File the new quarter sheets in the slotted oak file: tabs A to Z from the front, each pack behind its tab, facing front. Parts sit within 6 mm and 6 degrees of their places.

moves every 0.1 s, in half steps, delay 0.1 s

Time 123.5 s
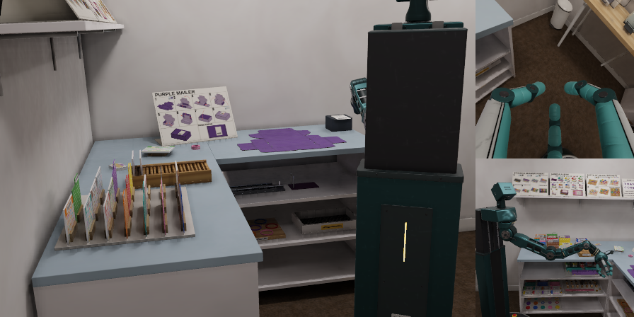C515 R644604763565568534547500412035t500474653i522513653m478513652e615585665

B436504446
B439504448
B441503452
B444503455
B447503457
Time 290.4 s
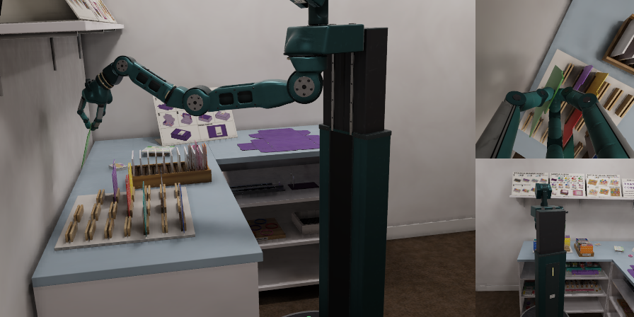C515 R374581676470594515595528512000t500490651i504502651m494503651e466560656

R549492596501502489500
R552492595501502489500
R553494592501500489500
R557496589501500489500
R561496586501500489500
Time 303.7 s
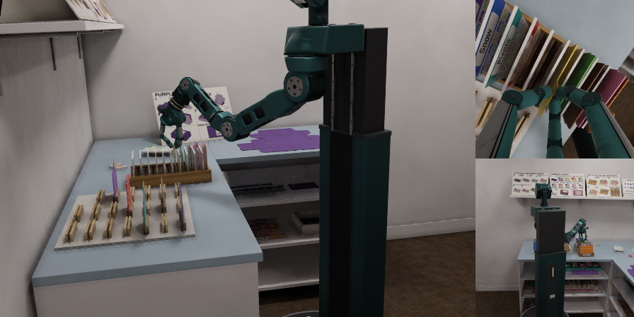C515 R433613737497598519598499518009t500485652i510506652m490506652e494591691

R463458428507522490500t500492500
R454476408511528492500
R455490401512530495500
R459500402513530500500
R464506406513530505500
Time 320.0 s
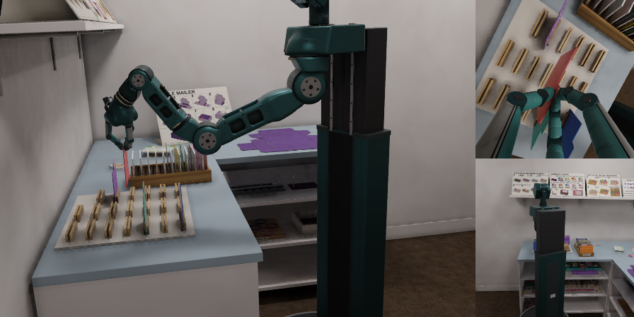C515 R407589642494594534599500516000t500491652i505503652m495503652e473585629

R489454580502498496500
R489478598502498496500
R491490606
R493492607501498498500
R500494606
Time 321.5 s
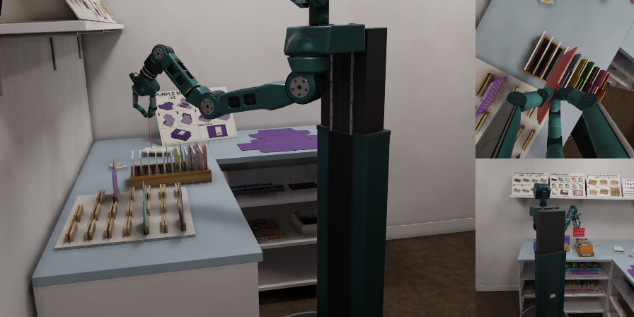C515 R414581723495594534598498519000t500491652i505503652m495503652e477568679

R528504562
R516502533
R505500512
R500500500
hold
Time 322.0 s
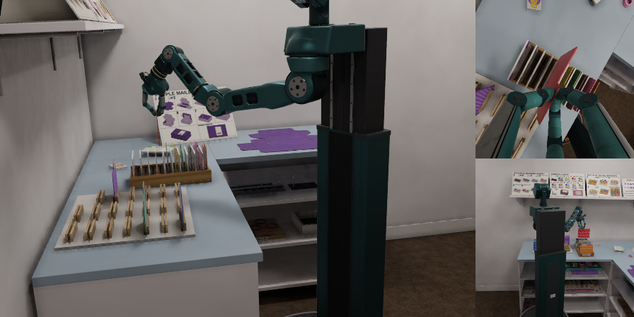C515 R419582735494594534598500518000t500491652i505503652m495503652e482567687

hold
hold
R501530498502498501500
R501562498504496500500
R498580499
R498582499
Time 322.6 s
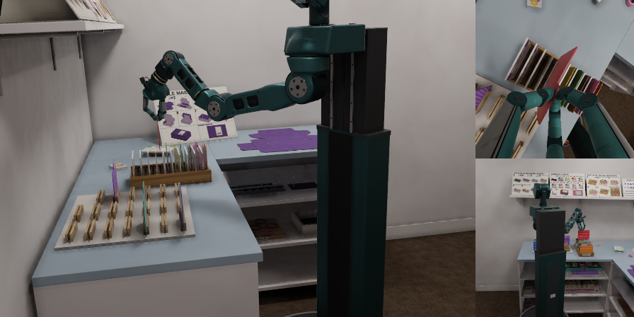C515 R419588734493593535598500520000t500491652i505503652m495503652e483573686

R500580500
R502572501
R502554501
R501538498
R501530498
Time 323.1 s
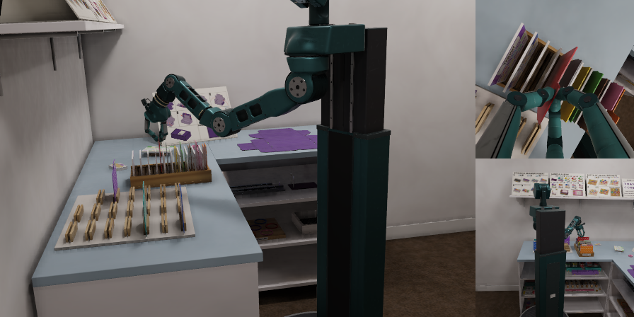C515 R419608734493593536598499520000t500491652i505503652m495503652e487585683

R500528500
R500528500
R500526500
R500516500
hold
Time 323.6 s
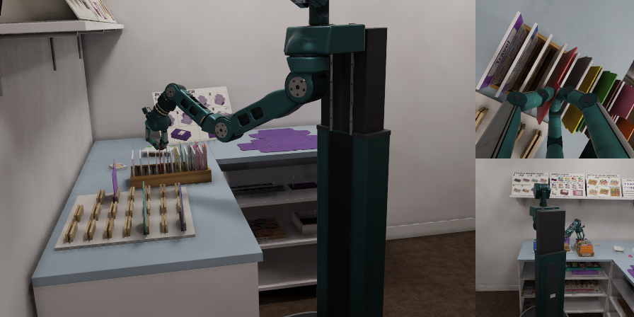C515 R419616734493593536598499520000t500491652i505503652m495503652e489589682

hold
hold
R500502500t500520488i476486481m524486481
R500504500t500507497i491495495m509495495
R500504500t500499500i501500500m499500500
R500504500t500499500
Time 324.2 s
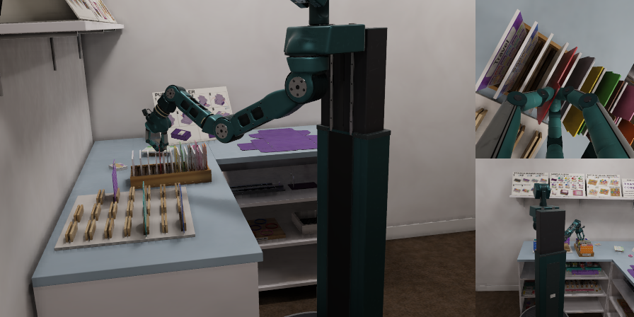C515 R419617734493593536598500520000t500490652i506503652m494503652e489590682

Rt500499499i501501499m499501499
R501496498t500499499i501501499m499501499
R503474499t500495499i506503500m494503500
R504452500500500496500t500488499i511506500m489506500
R513448500501498485500t500487500i513507501m487507501
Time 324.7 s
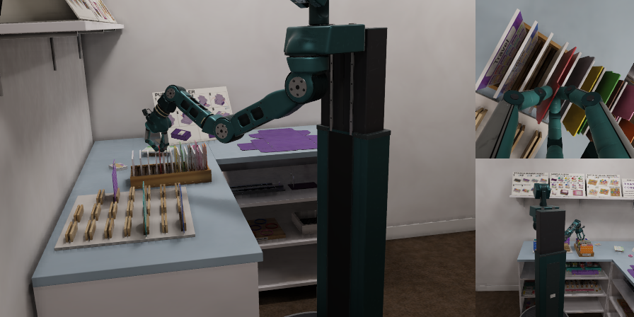C515 R419616734493593536598499520006t500486652i509505652m491505652e489589682

R523460499501498473500t500492501
R532474499502498467500
R535488498502496467500
R535496498502496467500m499501500
R533498497501496469500
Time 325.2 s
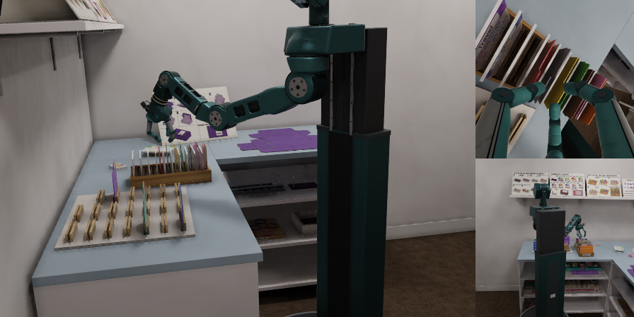C515 R426607734514592537595477522033t500474653i521512653m479512653e484578683

R530502495501498473500
R522502496500498479500
R513502498499500488500
R504500500500500496500
hold
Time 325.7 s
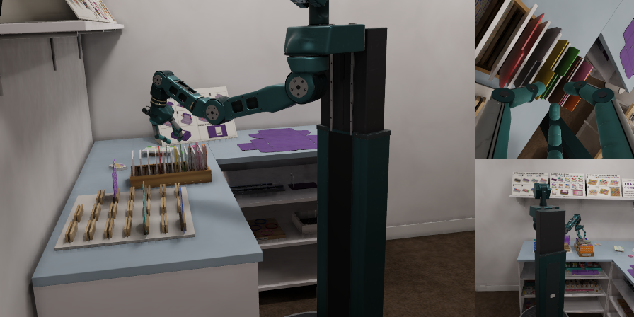C515 R433607734532587538587457524034t500474653i522512653m478513653e481573682

hold
B500500501
B499500506
B498500515
B497500526
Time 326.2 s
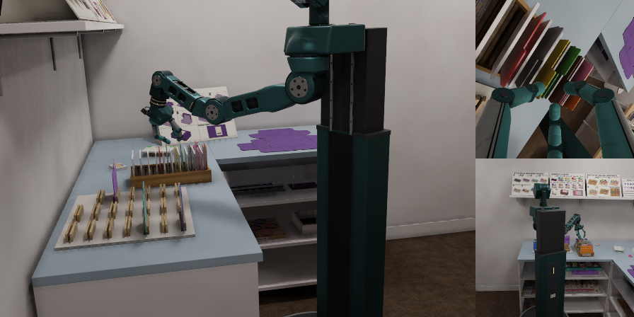C515 R433607732532587538586457525034t500474653i522512653m478513653e481573682

R500498496 B496500536
B494500546
R499500497 B493500553
B493500560
B493499566
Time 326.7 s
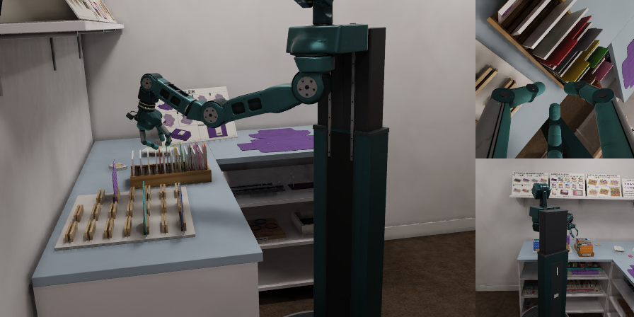C515 R423607710525587543581457540034t500474653i522512653m478513653e479573670

R499500497 B492499573
B491499576
B491499577
B491499577
B491499577
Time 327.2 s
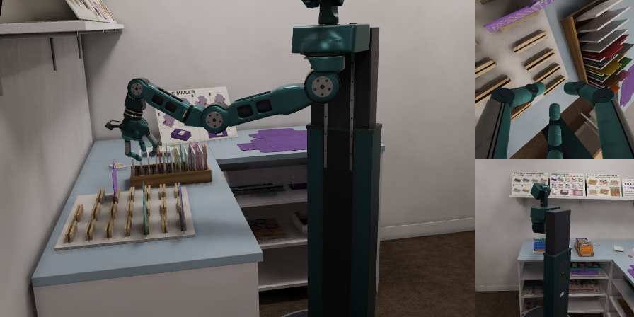C515 R415607670512587549567457561034t500474653i522512653m478513653e480573648

B492499574
B493499570
B493499565
B494499558
B495499549
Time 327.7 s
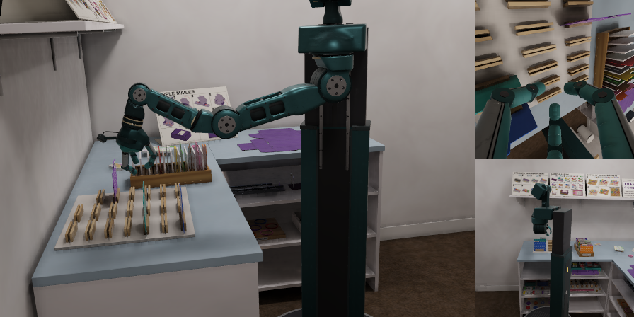C515 R418607632499586550548456576034t500474653i522512653m478513653e487573628

R501500503 B496499541
R499500502 B497499532
R499500502 B498499521
hold
R498500504
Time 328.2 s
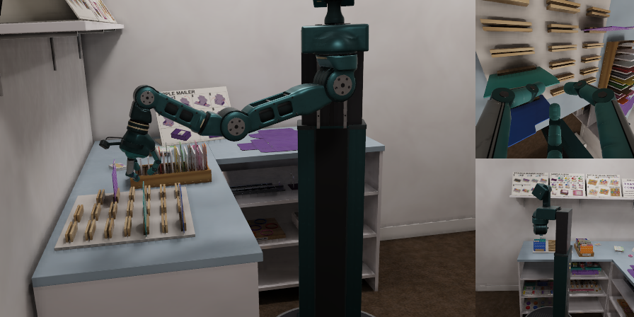C515 R423607616493586550539457581034t500474653i522512653m478513653e493573619

hold
R500500500
hold
hold
hold
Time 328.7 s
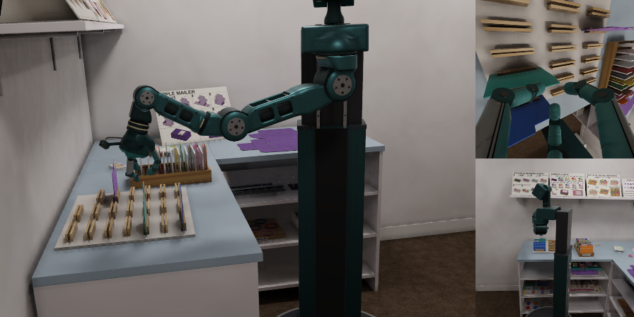C515 R423607616493587550539457581034t500474653i522512653m478513653e493573619

hold
R498510490500498500500t500502500i498499500m502499500 B500500500
R499520481500496500500t500506500i495497500m505497500
R499530484
R501538494t500506500i495497500m505497500
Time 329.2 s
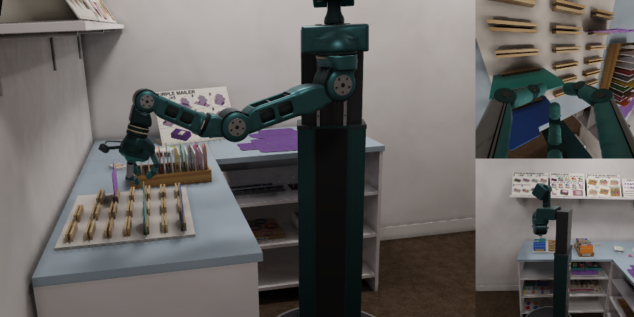C515 R423610614492587549537457582027t500478653i519511653m481511653e493574618

R502538501t500506500i495497500m505497500
R504532502t500506500i495497500m505497500
R504520502t500506500i495497500m505497500
R504514502t500506500i495497500m505497500
R502506501t500506500i495497500m505497500
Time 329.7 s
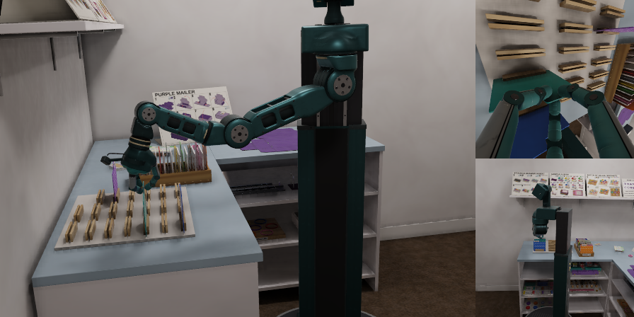C515 R423618614492587550537456582011t500487653i512507653m488507653e495579618

R500502500t500506500i495497500m505497500
Rt500506499i494497499m501499499
Rt500506497i493496496m508495496
Rt500515490i481489485m521488485
Rt500524483i471483474m531482474
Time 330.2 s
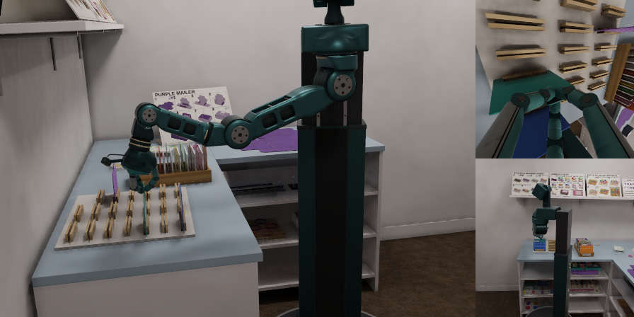C515 R423618614492587549537457582001t500492653i507504653m490506653e495579618

Rt500525482i469482472m533481471
Ri470483473
hold
R500496500
R500482500
R500464500
R501438498
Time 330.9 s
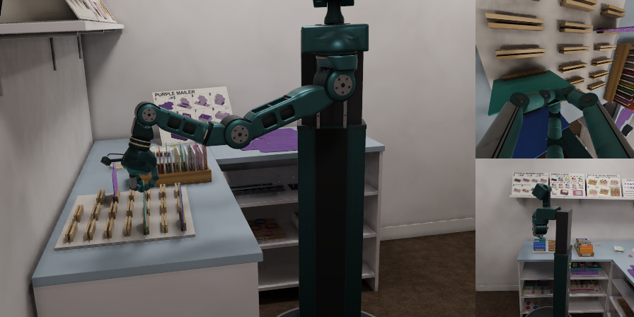C515 R423617614492587550537456582000t500494651i505503651m492505652e495579618

R503418499
R500408500
R499406502
R498406508
R495412518501498498500
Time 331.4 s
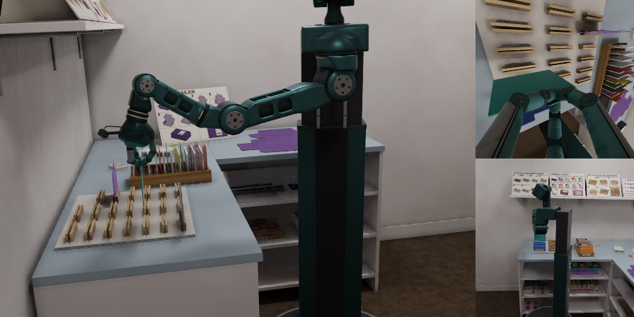C515 R423596614492587549537457582000t500494651i505503651m492505652e492566617

R486436544501494498500
R478464567500490500500
R479490570500490500500
R482502556500492500500
R490504531
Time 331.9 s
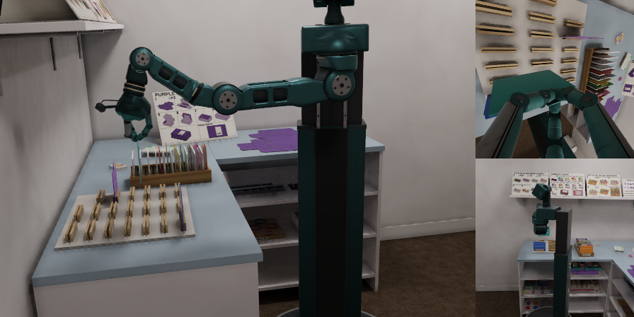C515 R419581626489587549532456584000t500494651i505503651m492505652e488555624

hold
hold
hold
hold
B498500501
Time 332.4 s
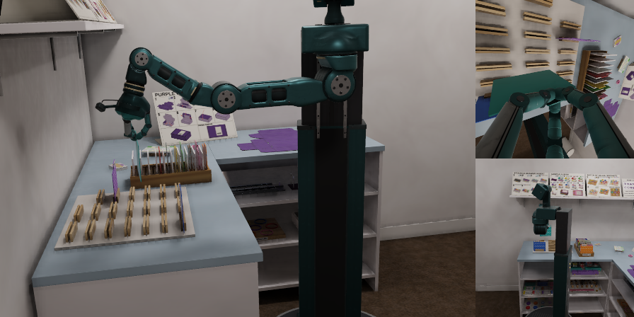C515 R418582630488586549530456585000t500494651i505503651m492505652e488555627

B491500505
B482500510
B472500514
B463500518
B455499523
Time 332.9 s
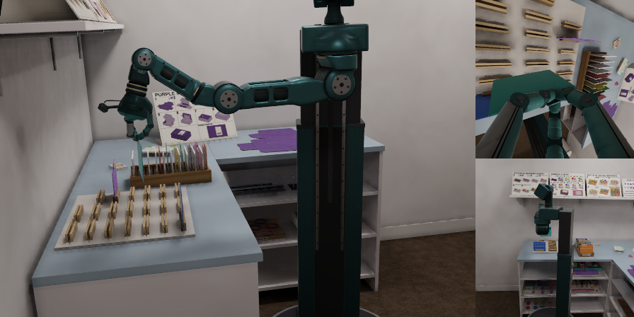C515 R420582631487586549527456585000t500494651i505503651m492505652e490555631

R501500503 B448499528
B442499531
B437499535
B434498539
B432498541
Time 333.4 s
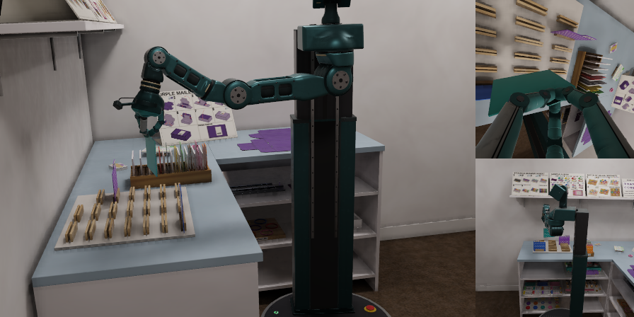C515 R426582644481586547518456588000t500494651i505503651m492505652e495555651

B432498540
B432498539
B435498539
B439498536
B444498533
